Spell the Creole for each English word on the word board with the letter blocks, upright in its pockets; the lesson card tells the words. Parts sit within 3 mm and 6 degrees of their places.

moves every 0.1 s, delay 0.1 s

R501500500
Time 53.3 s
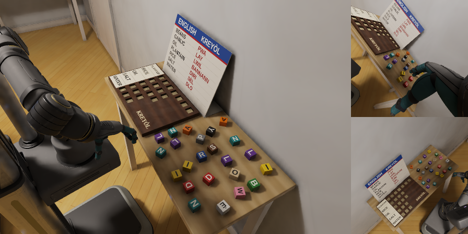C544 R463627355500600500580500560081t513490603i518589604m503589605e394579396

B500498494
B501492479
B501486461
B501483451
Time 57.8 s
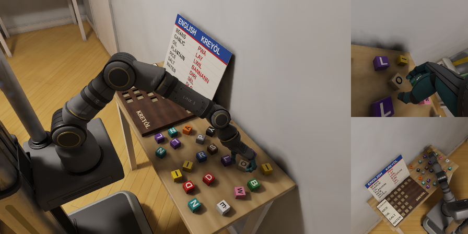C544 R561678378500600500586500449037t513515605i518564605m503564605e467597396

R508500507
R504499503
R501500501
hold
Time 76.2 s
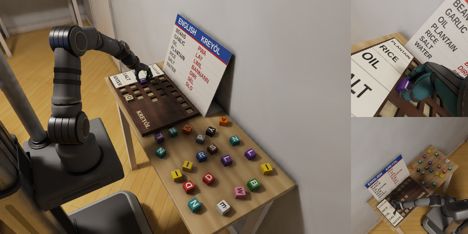C544 R463679502490599501589508544026t512520605i517558605m503559605e423589425

R498503500497500491500t500503500i500498500m500499500
Rt500499500i500501500m500501500
R499501500499500496500t500499500i500501500m500501500
Rt500498500i500502500m500502500
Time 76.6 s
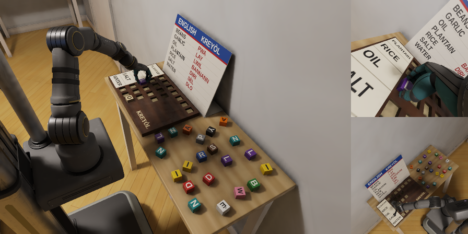C544 R462680502498600498590503544028t512518605i517559605m503560605e419590427

Rt500498500i500502500m500503500
Rt500496500i500504500m500504500
R501499499i500503500
R501494499m500501500
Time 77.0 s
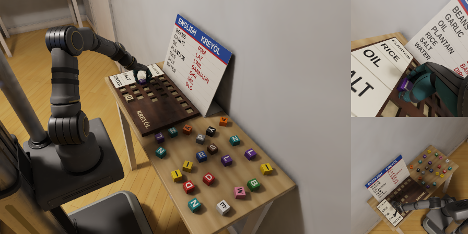C544 R462680502499600499590502544035t512516605i517562605m503563605e419590427

R501488498
R504480495500500501500t501500500
R509477489
R519479477498499503500
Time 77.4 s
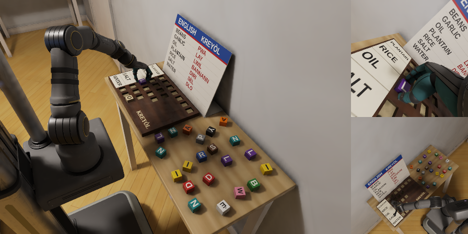C544 R463675501498600499590502544037t512514605i518563605m503564605e420587423

R527485465498499504500
R535490456497499505500i500501500
R538494451497499505500
R540497449497499505500
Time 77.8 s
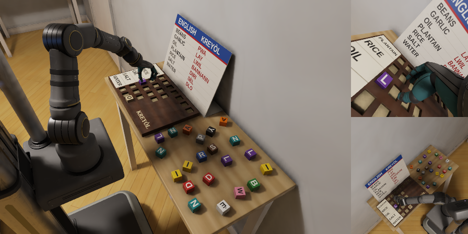C544 R472670489494600496589507545037t513514605i518564605m503564605e425582413

R540498448497499505500
R540499448497499506500
R540500448497499506500
R540500448497498505500
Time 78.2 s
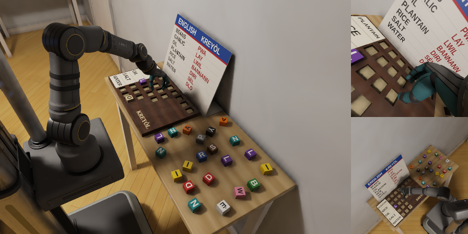C544 R486670470487599493587515546037t513514605i518564605m503564605e430579405

R539500448497497504500
R539499449498497503500
R539499448500496501500
R539499448501497498500
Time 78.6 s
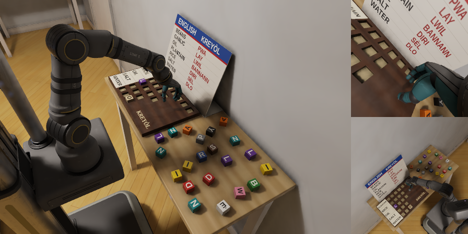C544 R500670451482598490585521548037t513514605i518564605m503564605e434579400

R539500448502497496500
R538500448502498495500
R538500448503498495500
R539500447503498495500
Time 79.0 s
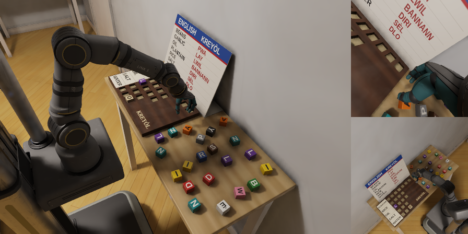C544 R514670432486599492584516552037t513514605i518564605m503564605e438579395

R539500448503498495500
R538502447503499495500
R537505449503499494500
R533511454503499494500
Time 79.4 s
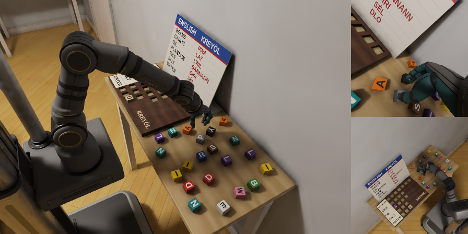C544 R528670412493600496584508553037t513514605i518564605m503564605e445582391

R527516463503498494500
R518518475
R510517486501499497500
R504512495501500498500
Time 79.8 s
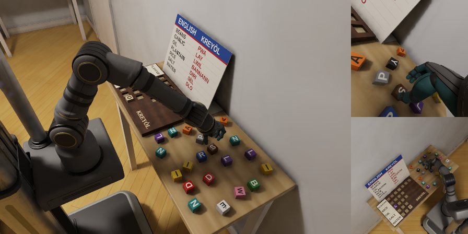C544 R537676400498600499583502555037t513514605i518564605m503564605e453585386

hold
R500502500
hold
hold
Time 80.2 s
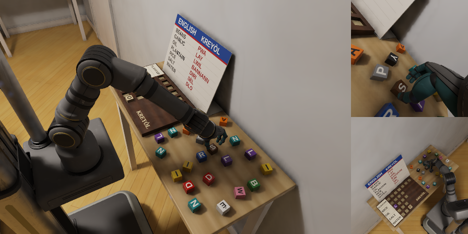C544 R538678399500600500583500555037t513514605i518564605m503564605e454586385

hold
hold
R500500501
hold
hold
R500500500
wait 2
R499508500t500506500i500495500m500495500
R499516500
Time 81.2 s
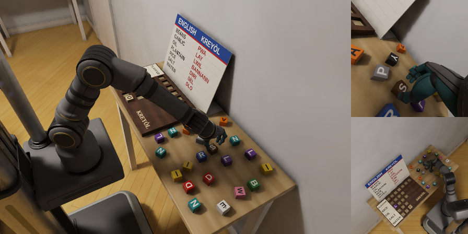C544 R538678399500600500583500555037t513515605i518564605m503563605e454586385

R499515500t500506500i500495500m500495500
Rt500505500i500495500m500495500
Rt500502499i500499500m500499500
Rt500506498i500498499m500499499
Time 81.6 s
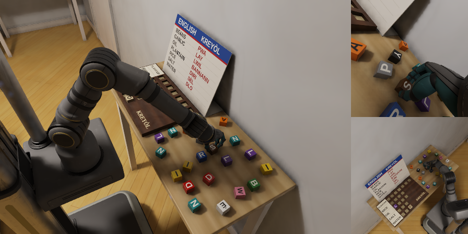C544 R537682399500600500583500555027t513519605i518559605m503558606e456587384

R500499500t500511498i500495499m500498499
R500495500t501512497i500494498m501496498
R500487500
R501480500i500493499m500495499
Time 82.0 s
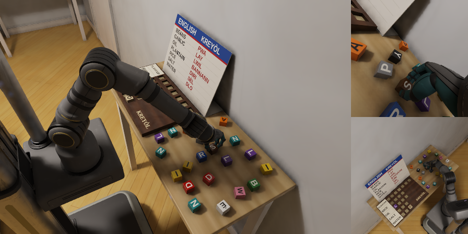C544 R537682399500600500583500555026t513521604i518559605m503559605e455586385

R501476500
R501477500
R500485500
R500493500
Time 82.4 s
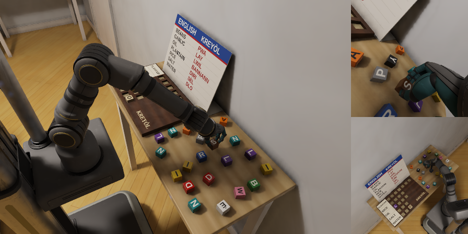C544 R537674399500600500583500555026t513521604i518559605m503559605e451584386

hold
hold
R497494504499504502500
R492488510499508504500
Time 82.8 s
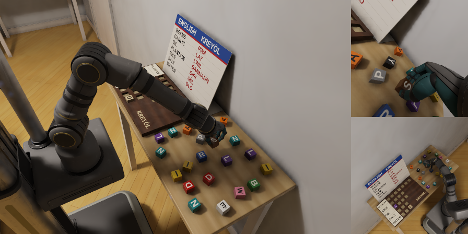C544 R537673399500600500584500555026t513521604i518559605m503559605e451584386

R482486521498514507500
R473488532497517509500
R466492540497519510500
R464494543497520510500
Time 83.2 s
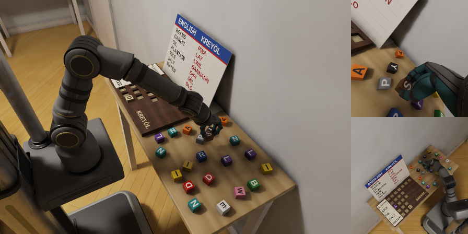C544 R530668408491600498591509540026t513521604i518559605m503559605e442580392

R463497543498520510500
R463499543498520510500
R462500543499520509500
R462500543499521509500
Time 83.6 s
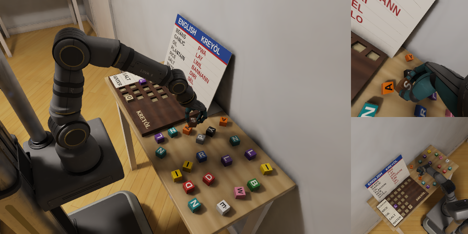C544 R516667424478598499596521516026t513521604i518559605m503559605e435579397

R462500543499521508500
R462500543499521508500
R462500543499521507500
R462500543499522506500
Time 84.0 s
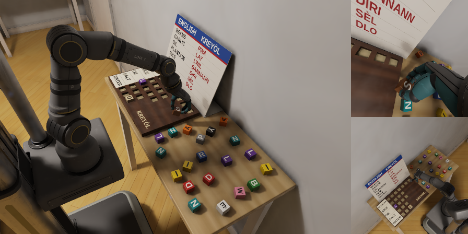C544 R501667440469595505595531491026t513521604i518559605m503559605e432579400

R462500543498522504500
R461500543498521503500
R461500543497521503500e493507524
R461500543497521502500
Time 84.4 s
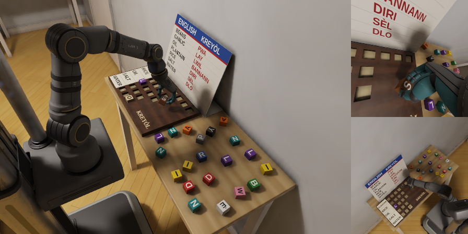C544 R487667456467594511587535465026t513521604i518559605m503559605e430580407

R461500543495522501500
R461500543494521501500
R461500543493521500500
R461500543493521500500
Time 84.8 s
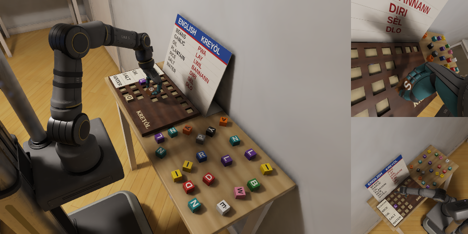C544 R473667472469594514574533441026t513521604i518559605m503559605e428586419

R460501543492521500500
R461503543491520500500
R465507540491517500500
R470512534492514501500
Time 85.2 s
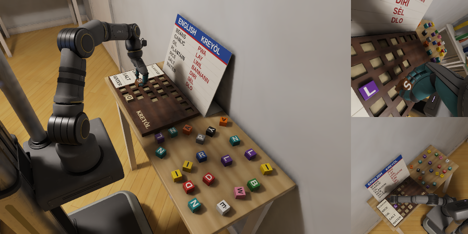C544 R459668489473596511555524420026t513521604i518559605m503559605e426598434

R481515521495509501500
R491516509
R498512502
hold
